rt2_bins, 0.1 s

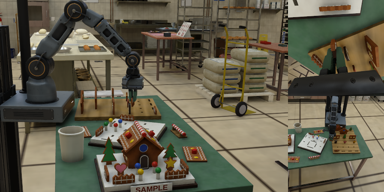R 500 -8 115, 1 0 -100, -99 15 -1, 7. Base. Camera 551 -1713 559, 0 97 -25, 100 0 1

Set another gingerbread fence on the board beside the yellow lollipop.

0 116 113 130 127 128 123 243 128 128 128
